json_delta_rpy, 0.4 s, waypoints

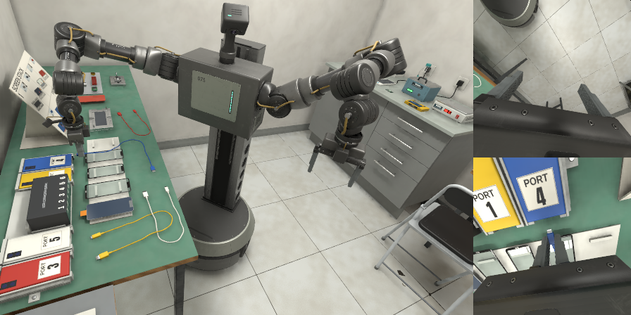R 491 -383 51, 0 0 -100, -67 -74 1, 11. L 367 515 273, 0 0 -100, 0 100 0, 110. Base. Camera 1077 450 765, -76 -25 -60, -41 90 14

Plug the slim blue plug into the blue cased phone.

{"right": {"position": {"x": 2.8, "y": -2.8, "z": -21.8}, "rotation": {"roll": 0.1, "pitch": -0.3, "yaw": 0.2}, "grip": 0.00}, "left": {"position": {"x": -0.4, "y": 0.1, "z": 0.0}}}
